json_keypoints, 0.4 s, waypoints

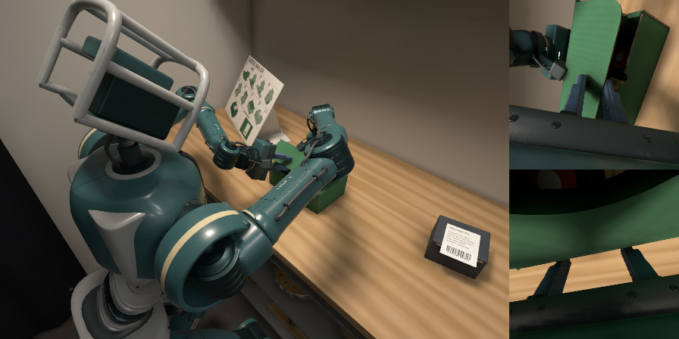R 634 -19 78, 27 0 -96, -1 100 0, 70. L 453 1 155, 87 -23 -43, -44 -1 -90, 23. Base. Camera -88 -502 687, 51 62 -60, 76 -65 -3
{"right": {"points": [601.8, -19.7, 193.7, 634.5, -64.6, 78.2, 633.4, 25.6, 78.0]}, "left": {"points": [348.0, 28.6, 206.3, 443.3, 0.4, 135.7, 462.3, 0.7, 174.5]}, "base": [0.0, 0.0, 0.000]}

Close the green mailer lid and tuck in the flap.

{"right": {"points": [600.1, -18.1, 194.9, 631.8, -62.8, 79.0, 630.4, 27.4, 78.9]}, "left": {"points": [364.3, 27.0, 171.6, 464.9, 0.9, 106.8, 482.7, 1.3, 153.1]}, "base": [0.0, 0.1, 0.000]}
